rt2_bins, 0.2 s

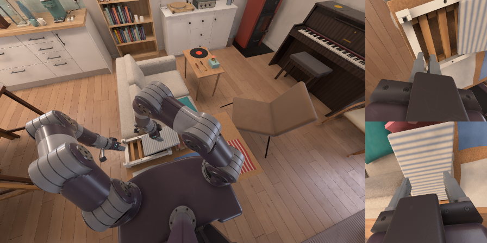R 387 15 211, 9 -26 -96, -100 0 -9, 72. L 398 283 132, 3 -29 -96, -45 -86 25, 14. Base. Camera 8 -18 944, 50 -16 -85, -30 -95 0

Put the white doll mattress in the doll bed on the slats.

0 126 127 130 122 124 128 60 128 131 124 123 132 151 231 128 128 128
